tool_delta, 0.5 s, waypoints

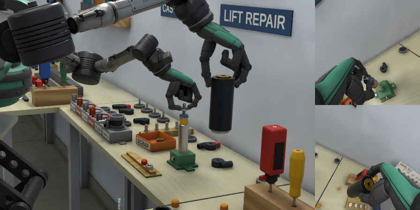R 149 210 1119, 2 100 -1, 98 -1 18, 44, tips 16 17 124, 23 76 126, 6 77 125, -10 43 56, -22 41 51. L 87 367 1467, 9 99 -7, -90 5 -43, 12, tips 18 -28 107, 17 -65 108, 7 -45 63, -10 -43 56, -22 -42 51. Camera 535, 0 23 97, 100 -2 0

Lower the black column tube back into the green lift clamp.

R500500498500500500485t500525494i498489498m500487496r500500500l501499501 L498501513500500500488t500496498i501506497m500501501r500500500l501501500
